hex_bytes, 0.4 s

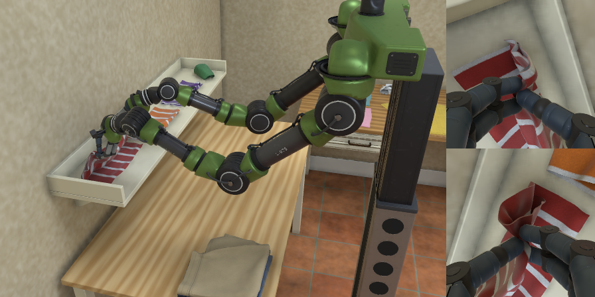R -385 747 1432, -52 84 15, 84 47 28, 0, tips 0 -5 142, 12 8 144, -12 8 144. L -437 747 1248, -52 84 15, -56 -47 68, 0, tips 0 5 141, 12 -7 144, -12 -4 144. Base. Camera 1182, -1 51 86, 100 2 0

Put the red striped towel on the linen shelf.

7698EC86287484781AFFF80080080080080080080080080077670F8647B083B7D8FFF800800800800800800800800800800800800
